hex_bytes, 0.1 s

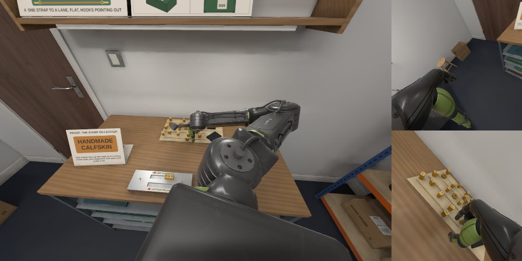R -19 528 524, 3 100 1, -17 -1 98, 20, tips 15 22 125, 15 72 126, 6 44 74, -10 40 66, -21 39 59. L -430 212 -301, 0 100 0, 94 0 -34, 96, tips 15 12 123, 21 -106 124, 4 -106 125, -13 -107 122, -28 -104 102. Base. Head -70 42. Camera 597, 0 67 74, 100 0 0

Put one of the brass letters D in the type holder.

7BA88280F8187D39A3CAC800800800800800800800800800800800800800800800800800800800800800000800800800800800800800800800800800800800800800800800800800800
